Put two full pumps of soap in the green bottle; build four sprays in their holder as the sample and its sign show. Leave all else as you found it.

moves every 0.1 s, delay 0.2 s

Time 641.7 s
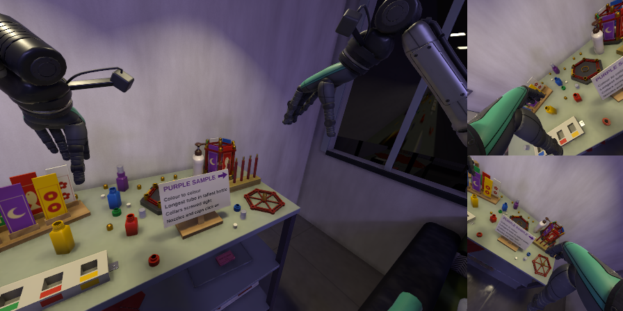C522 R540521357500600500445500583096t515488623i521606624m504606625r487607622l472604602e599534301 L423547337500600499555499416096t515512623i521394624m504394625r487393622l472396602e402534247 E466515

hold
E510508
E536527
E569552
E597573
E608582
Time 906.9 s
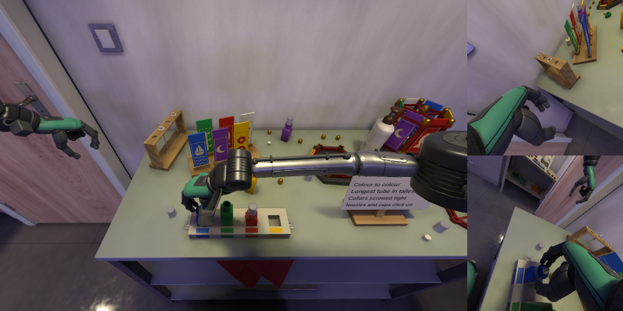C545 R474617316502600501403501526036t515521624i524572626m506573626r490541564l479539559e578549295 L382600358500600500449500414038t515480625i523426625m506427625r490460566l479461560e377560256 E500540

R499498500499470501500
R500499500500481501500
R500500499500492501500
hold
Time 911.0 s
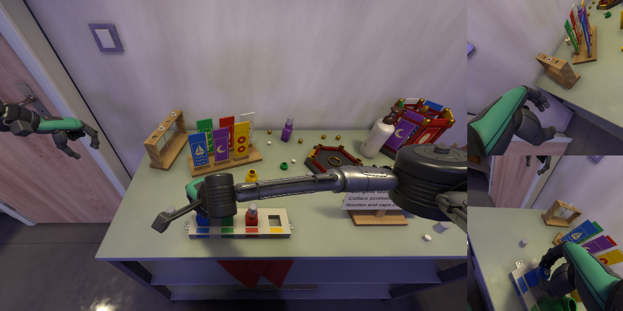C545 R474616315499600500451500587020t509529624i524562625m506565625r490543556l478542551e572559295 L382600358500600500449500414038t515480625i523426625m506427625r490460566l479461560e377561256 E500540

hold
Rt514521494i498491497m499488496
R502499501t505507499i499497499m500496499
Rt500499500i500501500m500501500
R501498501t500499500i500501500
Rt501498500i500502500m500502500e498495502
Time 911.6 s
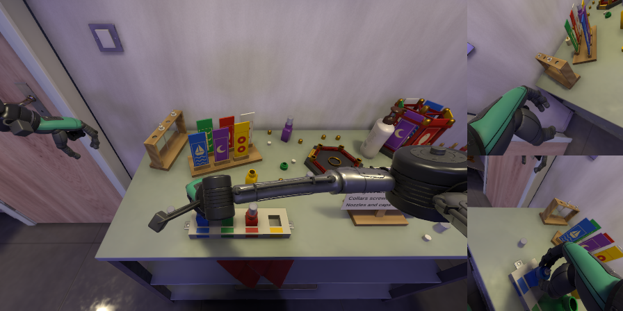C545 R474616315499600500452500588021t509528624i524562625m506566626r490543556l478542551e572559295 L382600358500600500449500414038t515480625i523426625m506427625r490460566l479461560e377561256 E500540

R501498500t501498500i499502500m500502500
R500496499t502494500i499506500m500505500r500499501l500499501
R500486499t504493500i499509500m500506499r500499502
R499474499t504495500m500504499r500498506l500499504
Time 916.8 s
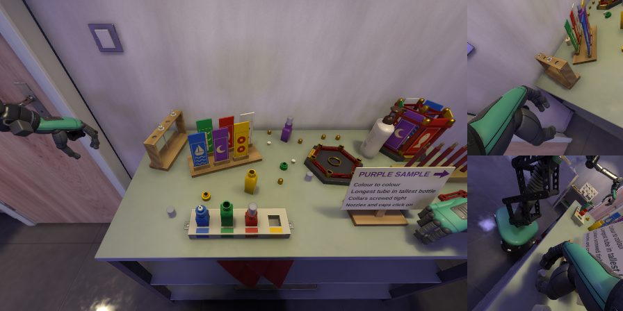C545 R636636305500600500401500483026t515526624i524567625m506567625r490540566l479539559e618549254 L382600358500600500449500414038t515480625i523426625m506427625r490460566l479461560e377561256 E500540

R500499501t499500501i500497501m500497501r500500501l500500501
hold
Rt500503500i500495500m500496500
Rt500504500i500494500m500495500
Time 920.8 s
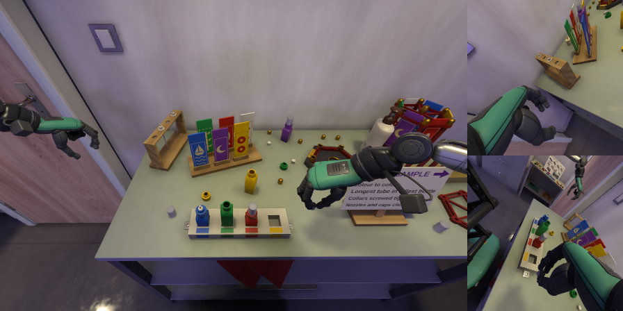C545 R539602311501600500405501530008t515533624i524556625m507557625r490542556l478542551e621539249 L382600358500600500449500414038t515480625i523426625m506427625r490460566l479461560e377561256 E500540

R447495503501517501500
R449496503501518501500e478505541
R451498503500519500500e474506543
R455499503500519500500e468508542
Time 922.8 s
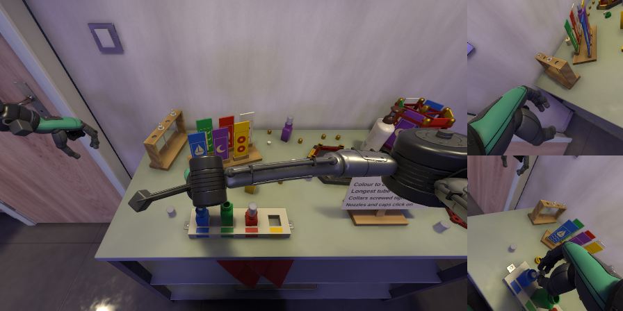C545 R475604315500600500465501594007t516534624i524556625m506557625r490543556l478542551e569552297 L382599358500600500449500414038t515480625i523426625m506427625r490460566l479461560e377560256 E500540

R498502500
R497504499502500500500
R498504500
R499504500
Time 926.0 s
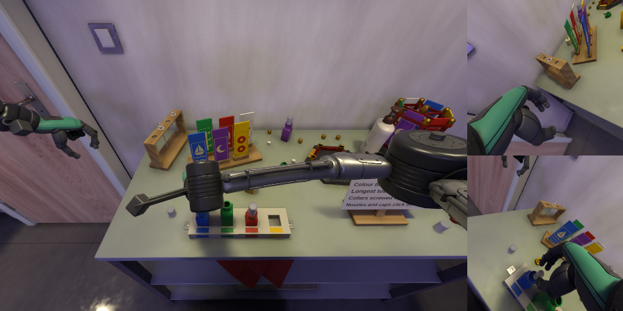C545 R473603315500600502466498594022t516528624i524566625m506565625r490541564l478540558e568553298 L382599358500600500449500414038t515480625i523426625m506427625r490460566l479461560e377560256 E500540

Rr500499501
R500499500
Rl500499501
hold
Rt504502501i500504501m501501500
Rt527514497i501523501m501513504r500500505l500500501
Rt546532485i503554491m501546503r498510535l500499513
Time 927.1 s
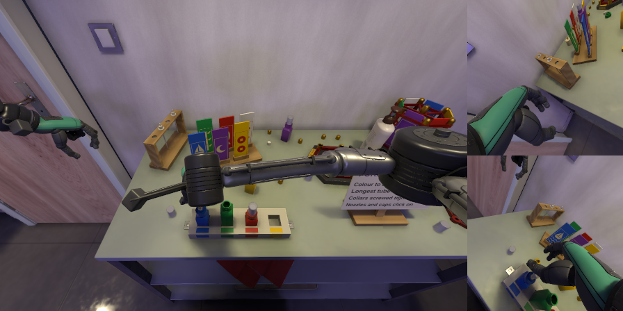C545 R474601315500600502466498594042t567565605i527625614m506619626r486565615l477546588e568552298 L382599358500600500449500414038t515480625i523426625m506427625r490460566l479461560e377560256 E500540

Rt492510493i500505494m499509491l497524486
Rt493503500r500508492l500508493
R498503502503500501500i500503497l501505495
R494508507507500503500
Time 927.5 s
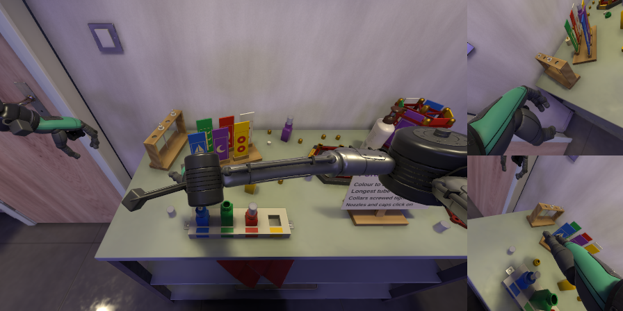C545 R474601315500600502466498594029t559603574i527641599m504651604r482642600l460617590e568552298 L382599358500600500449500414038t515480625i523426625m506427625r490460566l479461560e377560256 E500540

R491513511512500504500l500503497
R489517515515500506500
R487520516517500507500
R487521516518500507500e490514497
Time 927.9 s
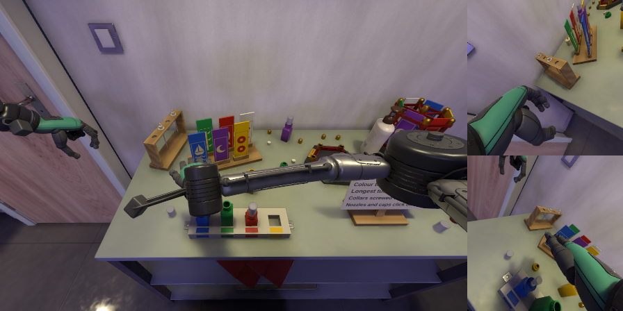C545 R471605319496599514466485593030t555604575i527643597m504653602r482645598l460622585e566556297 L382599358500600500449500414038t515480625i523426625m506427625r490460566l479461560e377560256 E500540

R487523514517500506500e489515497
R489527512514500505500e488518495
R493529509510500504500e491518494
R496526505e494514494
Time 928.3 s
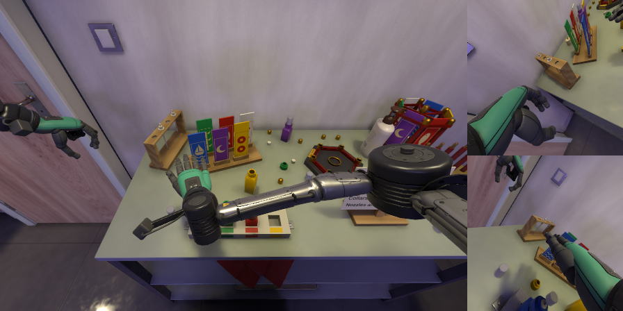C545 R465614326487592538469460586030t555604575i527643597m504653602r482645598l460623585e562563296 L382599358500600500449500414038t515480625i523426625m506427625r490460566l479461560e377560256 E500540

R499519501502500501500e496510496
hold
R501502499
hold
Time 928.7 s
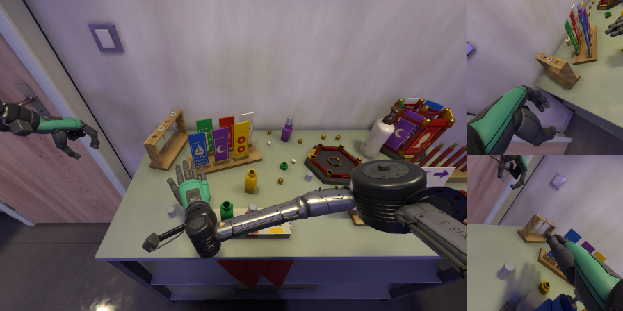C545 R463624329484588544470453583030t555604575i527643597m504653602r482645598l460623585e559567294 L382600358500600500449500414038t515480625i523426625m506427625r490460566l479461560e377561256 E500540

hold
R500501500
R500503501
R500505500
R500505500
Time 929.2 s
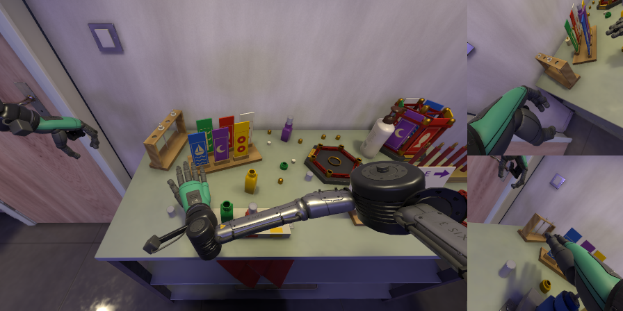C545 R463624329484588544470453583030t555604575i527643597m504653602r482645598l460623585e559567294 L382599358500600500449500414038t515480625i523426625m506427625r490460566l479461560e377560256 E500540

R500505500
R501506500
R501508500
R501509500
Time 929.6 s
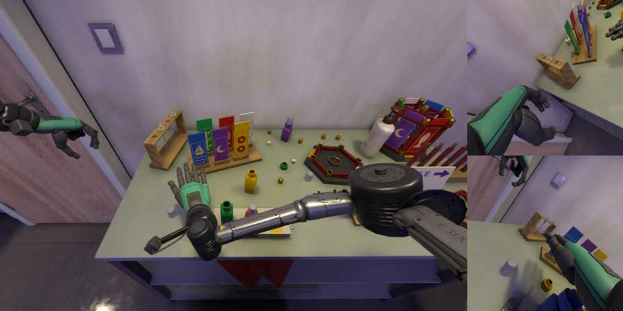C545 R463626329484588544470453583030t555604575i527643597m504653602r482645598l460623585e559568294 L382599358500600500449500414038t515480625i523426625m506427625r490460566l479461560e377560256 E500540

R501510500
R501512500501500501500
R500514500
R500515501
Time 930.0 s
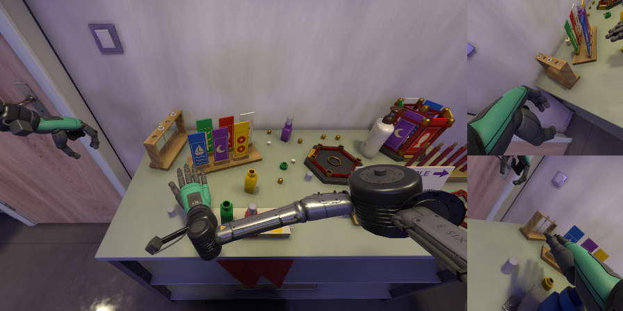C545 R463627329485589543469454584030t555604575i527643597m504653602r482645598l460623585e559569294 L382599358500600500449500414038t515480625i523426625m506427625r490460566l479461560e377560257 E500540

R501517501
R499499501501500501500
hold
hold
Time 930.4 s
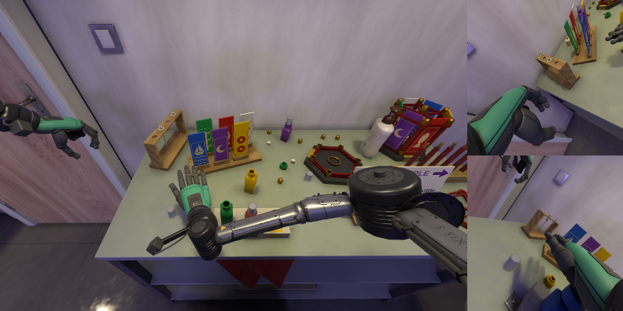C545 R463629329485590541468456584030t555604575i527643597m504653602r482645598l460623585e559569294 L382599358500600500449500414038t515480625i523426625m506427625r490460566l479461560e377561257 E500540

hold
hold
hold
R502486499501501501500
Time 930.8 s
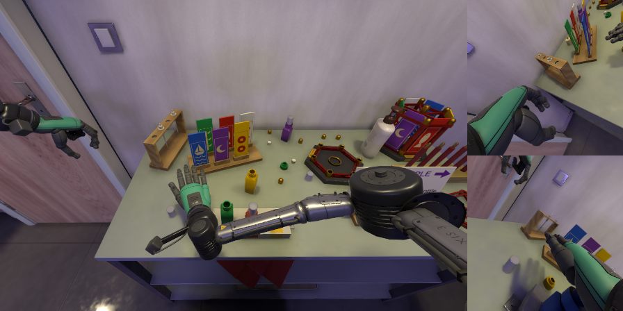C545 R463628328484589542469455584030t555604575i527643597m504653602r482645598l460623585e560569293 L382599358500600500449500414038t515480625i523426625m506427625r490460566l479461560e377560256 E500540

R503471498500501500500e507487505
R506461493494500498500e510478508
R510459487488500496500e513476508
R513463484484500494500e513478507
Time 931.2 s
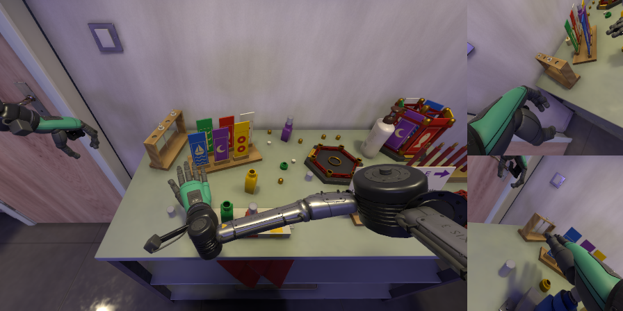C545 R464620328485590542470455584030t555604575i527643597m504653602r482645598l460623585e562564295 L382600358500600500449500414038t515480625i523426625m506427625r490460566l479461560e377560256 E500540

R513469483482500494500e510480506
R513472483482500494500e508482504
R513474484483500494500e506484503
R510478486486500495500e503488502
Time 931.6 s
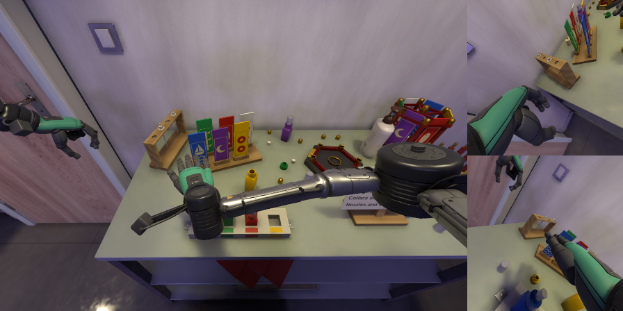C545 R470605320492598520467478592030t555604575i527643597m504653602r482645598l460623585e567555297 L382599358500600500449500414038t515480625i523426625m506427625r490460566l479461560e377560256 E500540

R507484490490500496500e501491502
R504491495
R501497498498500499500
R500499500
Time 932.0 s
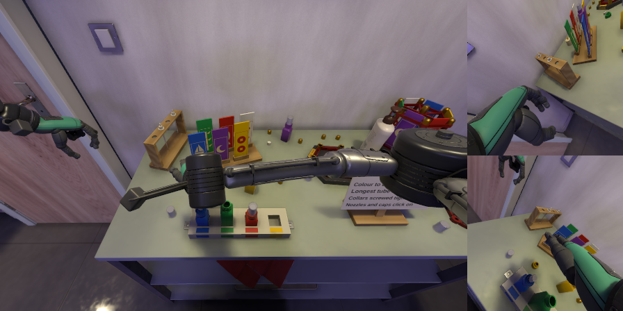C545 R474597314498600503466497594030t555604575i527643597m504653602r482645598l460623585e569552298 L382599358500600500449500414038t515480625i523426625m506427625r490460566l479461560e377560256 E500540

hold
hold
R500500500
Rt503498501i500498502
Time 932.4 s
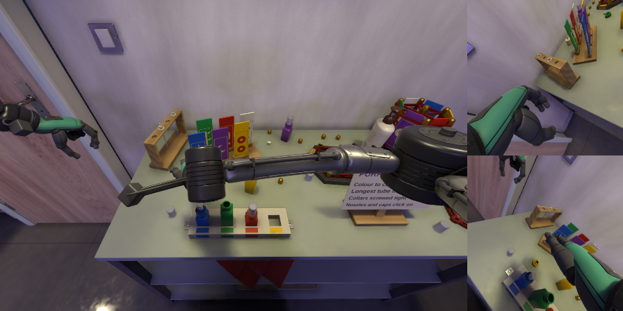C545 R474597314499600502466498594030t555604575i527643597m504653602r482645598l460623585e569552298 L382599358500600500449500414038t515480625i523426625m506427625r490460566l479461560e377560256 E500540

Rt519481511i499491510m501493506r500491508l500498502
Rt521452530i498479519m501481515r502456523l502481515
Rt500424544i497470522m502465520r506411506l511438515
Rt457409540i498471518m502464517r507408463l517421486
Rt441427522m501472509r505441451l514439462
Rt457455505l511475463
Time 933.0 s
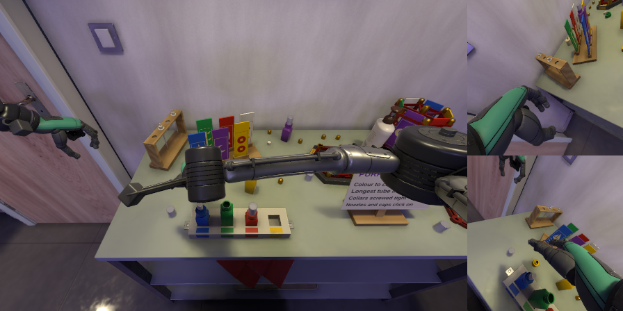C545 R474597314499600502466498594060t572548611i524619618m506627620r487576617l467582604e569552298 L382599358500600500449500414038t515480625i523426625m506427625r490460566l479461560e377560256 E500540

Rt482480497r501498490l505497483
Rt491493498r500500494l502500494
R497500501t494507501i500495502m500494500r500500495l501501496
R493499503500499500500t495511501i500489501m500488500
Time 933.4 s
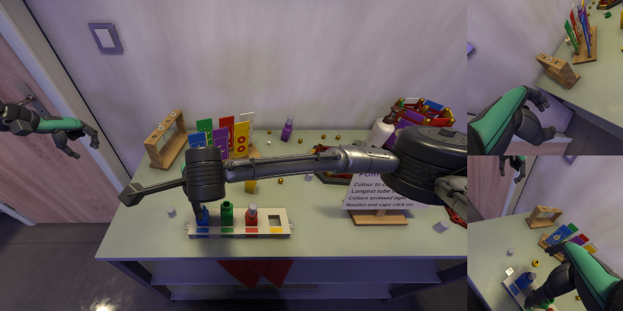C545 R474597314499600502466498594096t521489624i524606624m506607626r490540571l478538563e569552298 L382599358500600500449500414038t515480625i523426625m506427625r490460566l479461560e377560256 E500540

R488499505t498513501i500489501m500489500
R484500506500498500500t500510500i500489500m500489500
R482503507500497500500t500506500i500490500m500488500
R480506508500497500500i500489500m500488500
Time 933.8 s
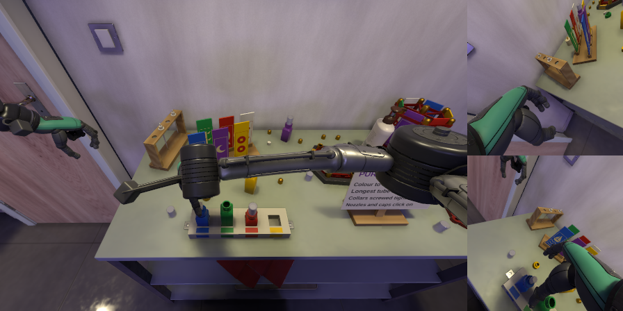C545 R470597316499600502465498594081t515499624i524595626m506596626r490540566l479539560e564552299 L382599358500600500449500414038t515480625i523426625m506427625r490460566l479461560e377560256 E500540

R480510508500497500500t500502498i500490500m500488500
R481513508500497500500t500507500i500490500m500488500
R482515507500497500500t500511500i500490500m500495500
R483517507500497500500t500511500i500495500m500494500e485503500
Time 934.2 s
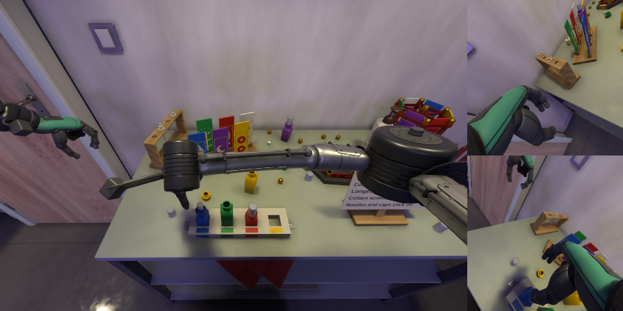C545 R462600319499600501461498592061t515505624i524582626m506581626r490540566l479539560e557554299 L382599358500600500449500414038t515480625i523426625m506427625r490460566l479461560e377560256 E500540

R484518507500497500500t500510500i500496500
R485518507500497500500t500501499i500497499m500496499l500500499
R486520505500496500500t500505499i499495499m500495499r500500497l500500497
R487521504500496500500t500503500i500500499m500500499r500501500l500500499
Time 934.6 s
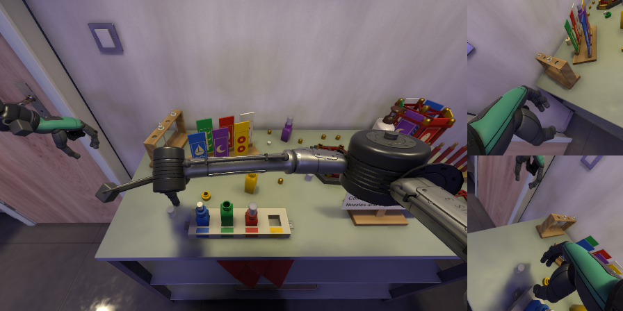C545 R455607322500600501457499590043t515516625i524575626m506574626r490540566l479539560e552555299 L382599358500600500449500414038t515480625i523426625m506427625r490460566l479461560e377560256 E500540

R488520505500497500500t500504500i500499500m500499500r500501500
R489519505500498501500t500501501i500502501m500502501l500500501
R492518503500498501500
R495516502500498500500
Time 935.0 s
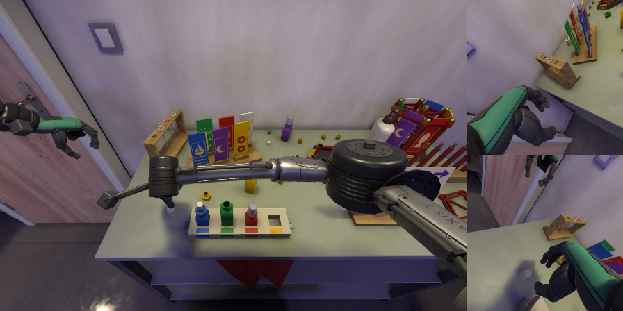C545 R449617325500600500452500588036t515521624i524572625m506572625r490540566l478539559e545559297 L382599358500600500449500414038t515480625i523426625m506427625r490460566l479461560e377560256 E500540

R497514501m500501500l501500501
R499511500
R500506500
hold
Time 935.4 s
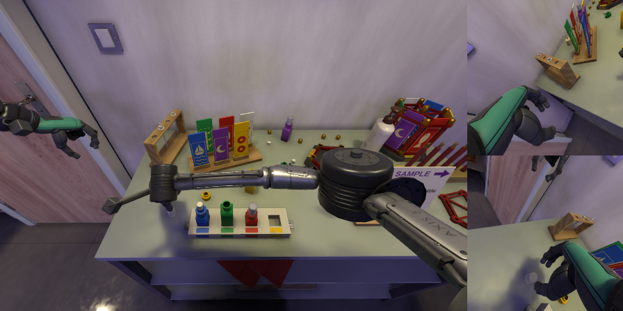C545 R447623326500600500450500587038t515520625i523573626m506573626r490541566l478539559e544562296 L382599358500600500449500414038t515480625i523426625m506427625r490460566l479461560e377560256 E500540

hold
R500500499
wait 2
R501509498t500503500i500497500m500497500e499501499
R501519497t500506499i500496499m500498499l500500499e499505498
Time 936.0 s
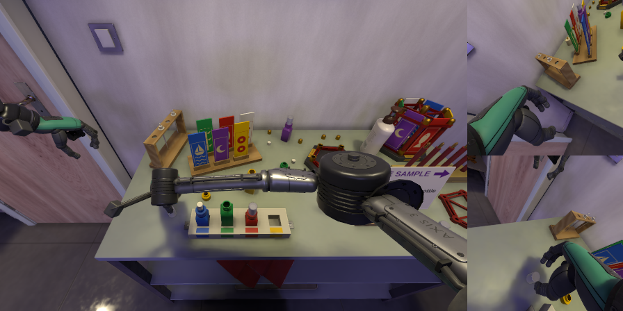C545 R446624326500600500450500587038t515520625i523573626m506573626r490541566l479539560e543563296 L382599358500600500449500414038t515480625i523426625m506427625r490460566l479461560e377560256 E500540

R501520497t500503500i500498500m500498500l500499500e499508497
R501517499m500499500l500499500e499507497
R500509500t500499500l500500501
hold
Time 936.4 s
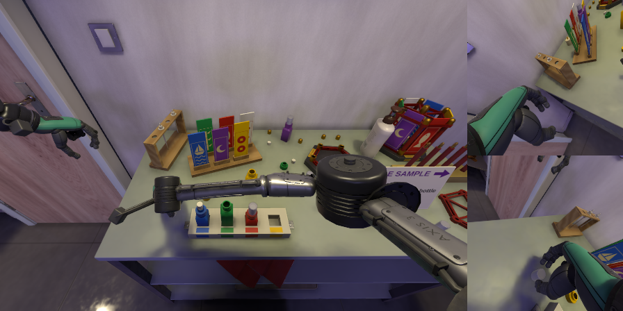C545 R447631324500600500450500587031t515524625i523570625m506571625r490541566l479539559e543565295 L382599358500600500449500414038t515480625i523426625m506427625r490460566l479461560e377560256 E500540

Rl500501500
hold
Rt500503500i500496500m500497500
Rt500505500i500493500m500495500
R501499500t500505500m500495500
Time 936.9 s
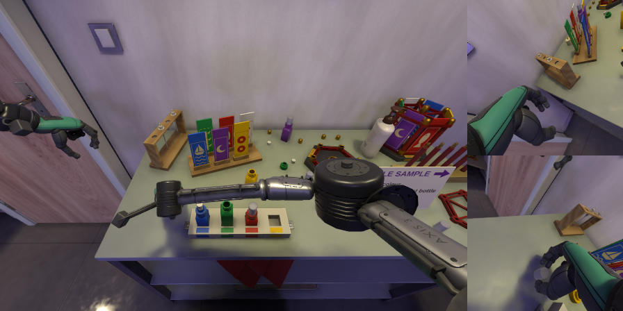C545 R447633325500600500450500587031t515524625i523570626m506570625r490541566l478539560e542565295 L382599358500600500449500414038t515480625i523426625m506427625r490460566l479461560e377560256 E500540

Rt500505500i500493500m500495500
Rt500505500i500493500m500495500
Ri500493500m500495500
Rt500499500i500498499m500495500
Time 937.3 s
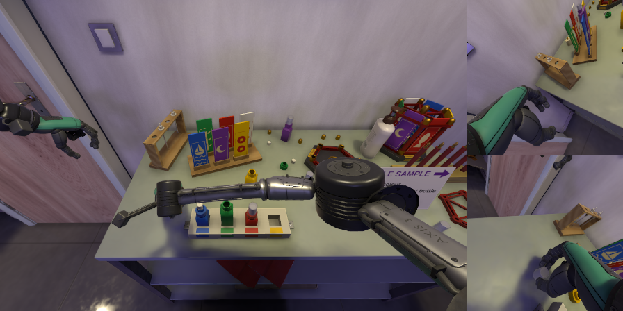C545 R447633325500600500450500587020t515529625i524563626m506564625r490541566l478539560e543565295 L382599358500600500449500414038t515480625i523426625m506427625r490460566l479461560e377560256 E500540

Rt500506498i499495498m500498499
Rt501515496i499492497m500496498r500500498l501500498
Rt502523493i498489497m500494497r500500497
Rt502518495i499491497m500494497l501500497
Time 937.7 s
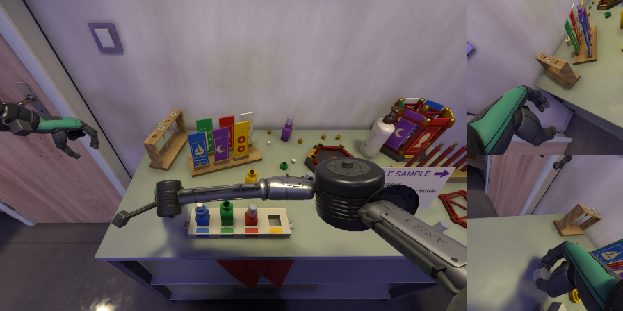C545 R447633325500600500450500587017t515529625i524560626m506561625r490541565l479539559e543565295 L382599358500600500449500414038t515480625i523426625m506427625r490460566l479461560e377560256 E500540

Rt502516495i498490497r500500497
Rr500500497l501500498
R500500500l500500498
Rr500500497l500500498
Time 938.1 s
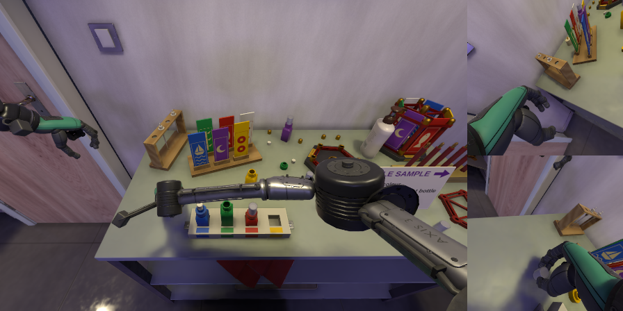C545 R447633325500600500450500587015t515531624i524560626m506562625r490541562l479539556e543565295 L382599358500600500449500414038t515480625i523426625m506427625r490460566l479461560e377560256 E500540

R500498500
R501488500r500501497l500501498
R502475499
R508464497
R515458494r500501498l500501498
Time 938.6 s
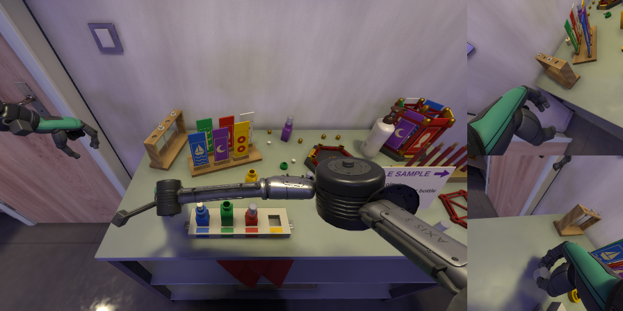C545 R447629325500600500450500587015t515531624i524560626m506562625r490541558l479540554e544564296 L382599358500600500449500414038t515480625i523426625m506427625r490460566l479461560e377560256 E500540

R521456492t503517495i498489496m499493497e525479508
R525456491t503519494i498488496m499492497e527478507
R528457491t503521493i497487495m499491496r499501499e529480505
R530461489t503522492m500491496e531482502
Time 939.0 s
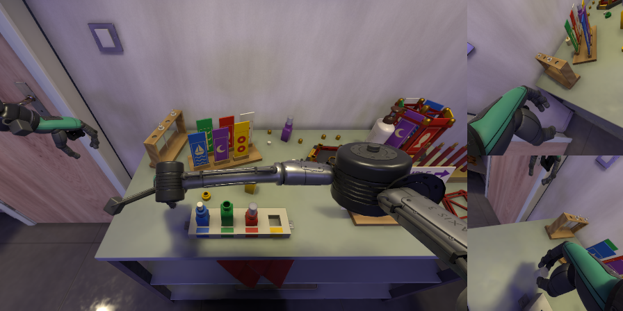C545 R454612322500600501450499587015t515531624i524560626m506561625r490542556l478541551e554556299 L382599358500600500449500414038t515480625i523426625m506427625r490460566l479461560e377560256 E500540

R534468488e534485499
R535476487e535488496
R527493490
R516506494
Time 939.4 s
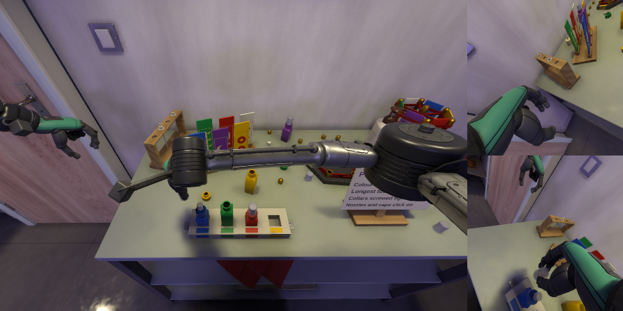C545 R468597317500600501450499587015t515531624i524560626m506561625r490543556l478541551e568550298 L382600358500600500449500414038t515480625i523426625m506427625r490460566l479461560e377560256 E500540

R507509497
R502504499
hold
hold
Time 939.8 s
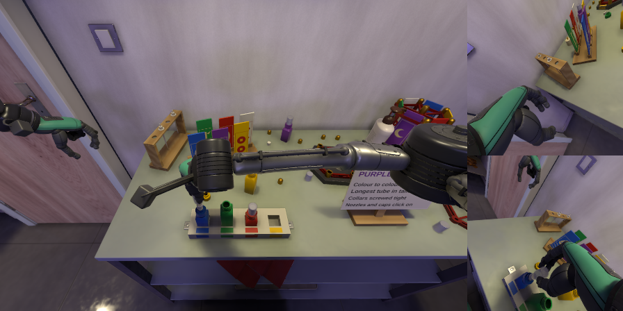C545 R474598315500600500450500587015t515531624i524560626m506561625r490543556l478541551e572550297 L382600358500600500449500414038t515480625i523426625m506427625r490460566l479461560e377560256 E500540

hold
R500502500499500501500
R500504500499500502500
R501505500499500502500
R501506500
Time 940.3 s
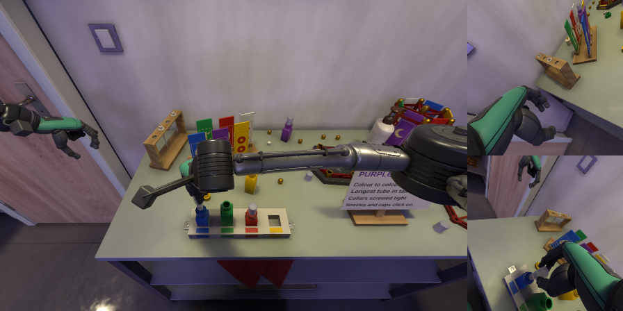C545 R474599315499600499450500587015t515531624i524560626m506561625r490543556l478541551e573551297 L382600358500600500449500414038t515480625i523426625m506427625r490460566l479461560e377561256 E500540

R501506500499500501500
R500506500
R500506500
R500505500
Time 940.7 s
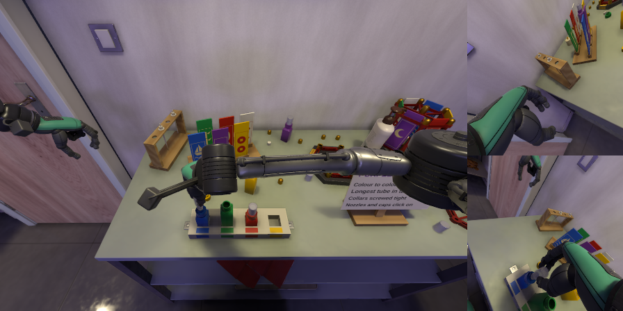C545 R474601315497600498450500587015t515531624i524560626m506561625r490543556l478541551e574553296 L382600358500600500449500414038t515480625i523426625m506427625r490460566l479461560e377560256 E500540

R500505500
R500505500
R500505500
R500505500
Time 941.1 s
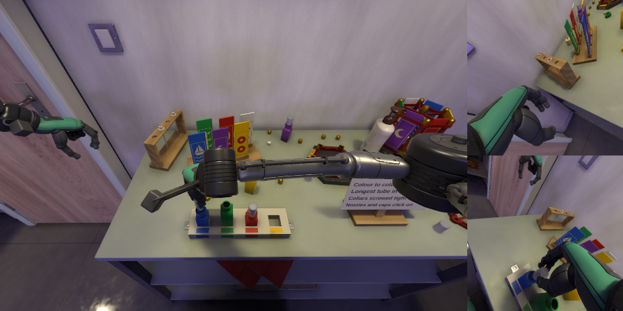C545 R474604315497600498450501587015t515531624i524560626m506561625r490543556l478541551e574554296 L382600358500600500449500414038t515480625i523426625m506427625r490460566l479461560e377560256 E500540

R500506500
R500506499
R500506499
R500505500
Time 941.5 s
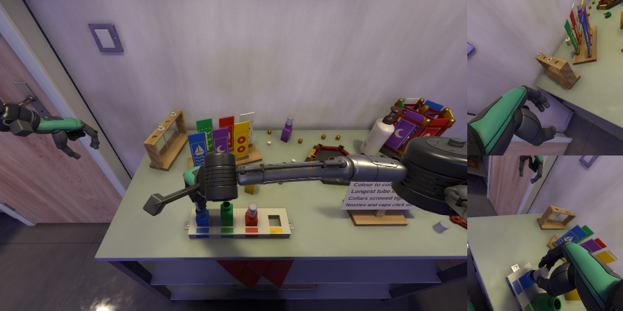C545 R474606315497600498450501587015t515531624i524560626m506561625r490543556l478541551e574555295 L382600358500600500449500414038t515480625i523426625m506427625r490460566l479461560e377560256 E500540

R500505500
R500505500
R500506500
R500500500
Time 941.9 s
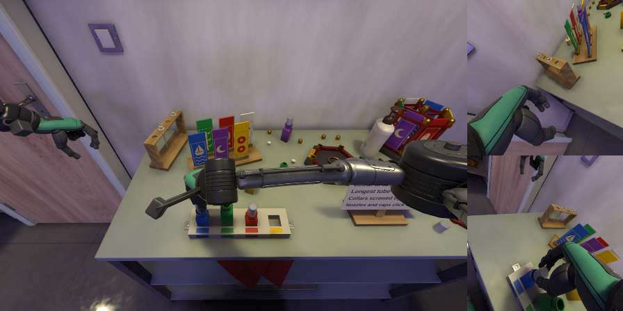C545 R474608315497600498450500587015t515531624i524560626m506561625r490543556l478541551e573556295 L382600358500600500449500414038t515480625i523426625m506427625r490460566l479461560e377560256 E500540

R501499500500500500500
R500500500
Rt501522492m500492497
hold
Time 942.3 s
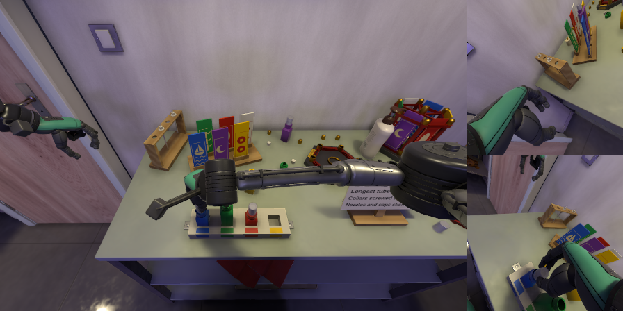C545 R474609315497600498450500587015t515531624i523560626m506561624r490543556l478541551e574557295 L382600358500600500449500414038t515480625i523426625m506427625r490460566l479461560e377561256 E500540

hold
R501500500500501500500t502519494i499489496m500493497
R501500500500503500500t501508498i499495499m500497499
R500500500500504500500t500499500i500501500m499500500
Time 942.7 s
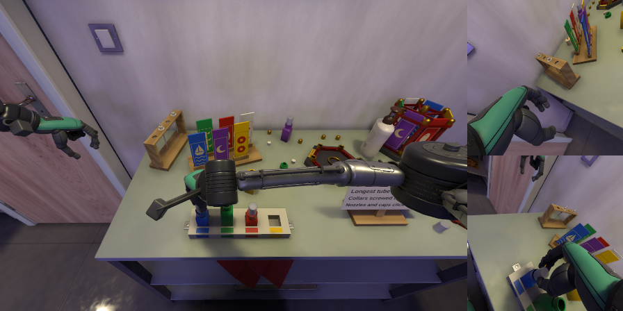C545 R474609315497600498450500587015t514531624i524560626m506561625r490543556l478541551e573557295 L382600358500600500449500414038t515480625i523426625m506427625r490460566l479461560e377561256 E500540

R499499499500503500500m500501500
R500494500500502500500t500498500i499502500m500502500
R501489500i499502500m500502500
R500486500t501496500i499505500m500504500
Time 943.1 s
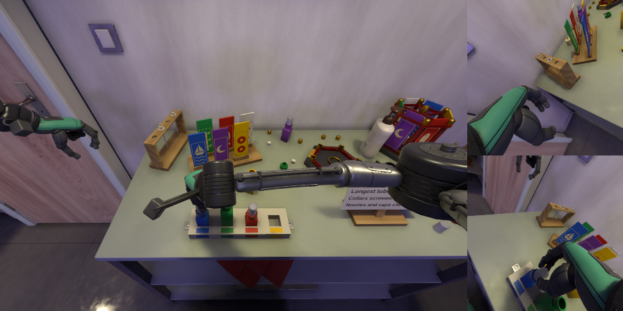C545 R474608315497600498454500589018t514528624i524561626m506563625r490543556l478541551e573557295 L382600358500600500449500414038t515480625i523426625m506427625r490460566l479461560e377561256 E500540

R500487500t501493500i500510499m500508500r500498503l500499504
R500492500t501494500i501508499m500507500r500498506l500499503
R500497500t500497500r500499505l501498506
Rr500500503l501499504
